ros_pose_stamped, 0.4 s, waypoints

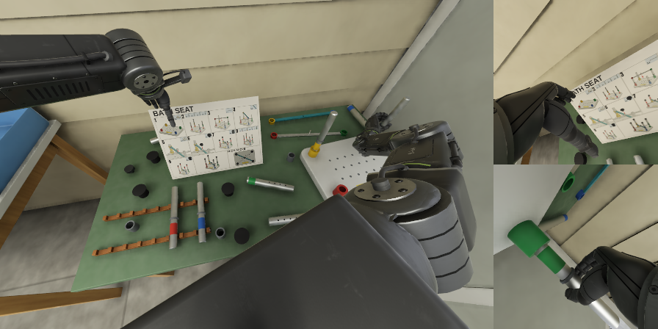R 309 -855 152, -26 -96 7, 96 -26 -5, 24, tips 9 20 104, 13 58 105, 3 57 106, -10 57 102, -23 52 92. L 568 -31 344, 0 0 -100, -100 0 0, 81, tips 13 10 103, 18 -89 104, 3 -90 105, -11 -90 102, -24 -88 86. Base. Camera 116 -38 652, 49 -28 -82, -49 -87 0
right_pose: {position: {x: 0.3089, y: -0.8546, z: 0.1518}, orientation: {x: 0.530, y: 0.430, z: -0.590, w: 0.431}}
right_gripper: {position: 0.0244}
right_thumb: {thumb_x: 0.0095, thumb_y: 0.0204, thumb_z: 0.1040}
right_index: {index_x: 0.0133, index_y: 0.0575, index_z: 0.1049}
right_middle: {middle_x: 0.0029, middle_y: 0.0573, middle_z: 0.1057}
right_ring: {ring_x: -0.0105, ring_y: 0.0574, ring_z: 0.1021}
right_little: {little_x: -0.0226, little_y: 0.0521, little_z: 0.0916}
left_pose: {position: {x: 0.5677, y: -0.0309, z: 0.3436}, orientation: {x: 0.707, y: -0.707, z: -0.002, w: 0.000}}
left_gripper: {position: 0.0806}
left_thumb: {thumb_x: 0.0127, thumb_y: 0.0103, thumb_z: 0.1033}
left_index: {index_x: 0.0177, index_y: -0.0891, index_z: 0.1042}
left_middle: {middle_x: 0.0033, middle_y: -0.0896, middle_z: 0.1052}
left_ring: {ring_x: -0.0105, ring_y: -0.0901, ring_z: 0.1021}
left_little: {little_x: -0.0237, little_y: -0.0879, little_z: 0.0857}
base: {forward: 0.0000, left: 0.0000, turn_left: 0.000}

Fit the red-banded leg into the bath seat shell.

right_pose: {position: {x: 0.3091, y: -0.8542, z: 0.1511}, orientation: {x: 0.530, y: 0.430, z: -0.590, w: 0.431}}
right_gripper: {position: 0.0433}
right_thumb: {thumb_x: 0.0115, thumb_y: 0.0116, thumb_z: 0.1045}
right_index: {index_x: 0.0163, index_y: 0.0664, index_z: 0.1055}
right_middle: {middle_x: 0.0029, middle_y: 0.0665, middle_z: 0.1057}
right_ring: {ring_x: -0.0105, ring_y: 0.0676, ring_z: 0.1021}
right_little: {little_x: -0.0229, little_y: 0.0684, little_z: 0.0918}
left_pose: {position: {x: 0.5679, y: -0.0310, z: 0.3433}, orientation: {x: 0.707, y: -0.707, z: -0.002, w: 0.000}}
base: {forward: -0.0001, left: 0.0000, turn_left: 0.000}
